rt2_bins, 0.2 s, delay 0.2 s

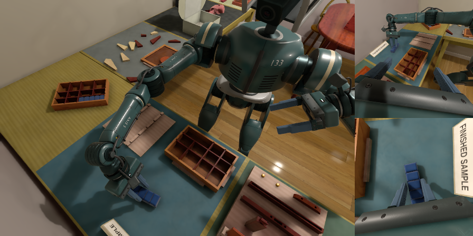R 647 -200 38, 1 45 -89, 100 0 1, 36. L 344 101 258, 29 -82 -50, -94 -15 -29, 110. Base. Camera 761 -38 655, -57 -24 -79, -42 91 3

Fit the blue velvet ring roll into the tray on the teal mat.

0 128 128 136 128 128 128 197 128 128 128 128 128 128 0 128 128 128
